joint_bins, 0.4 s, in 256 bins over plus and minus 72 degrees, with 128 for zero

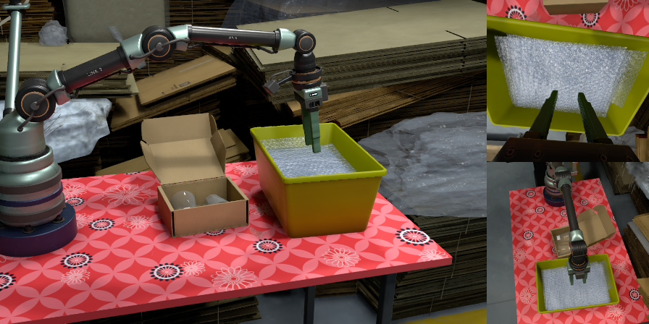R joints 1 62 34 75 1, 616 -8 155, 15 0 -99, 4 100 0, 40. Camera 143 -1169 605, 24 90 -37, 97 -26 0

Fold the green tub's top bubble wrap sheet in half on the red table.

131 122 144 118 125 127
